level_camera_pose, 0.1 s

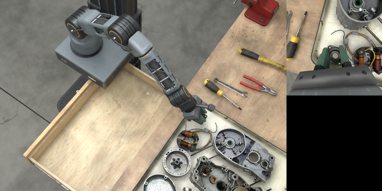R 270 1518 649, 59 80 -12, -19 0 -98, 30. Camera 2466, 1 90 44, 100 -1 0
R567879412559580488481500402030

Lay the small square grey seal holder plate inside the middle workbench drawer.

R558874411558580486477500403000
